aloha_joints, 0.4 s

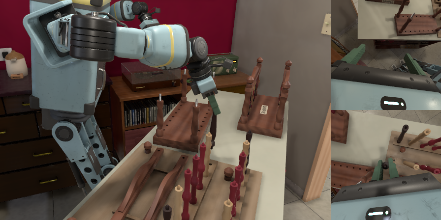R joints 119 69 -120 111 -106 61 -131, 487 -388 219, 42 -2 -91, -5 -100 0, 16. L joints 127 104 -109 137 96 -60 -7, 338 350 296, 49 -42 -76, -64 -77 0, 110. Torso joints 512. Base. Camera 265 -1178 585, 7 90 -42, 100 -7 2
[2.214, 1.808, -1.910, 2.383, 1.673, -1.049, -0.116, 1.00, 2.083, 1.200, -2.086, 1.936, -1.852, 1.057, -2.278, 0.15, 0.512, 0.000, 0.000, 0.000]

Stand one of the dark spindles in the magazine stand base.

[2.217, 1.810, -1.907, 2.385, 1.675, -1.051, -0.116, 1.00, 2.104, 0.941, -2.056, 1.952, -1.847, 1.132, -1.965, 0.00, 0.511, 0.000, 0.000, 0.000]
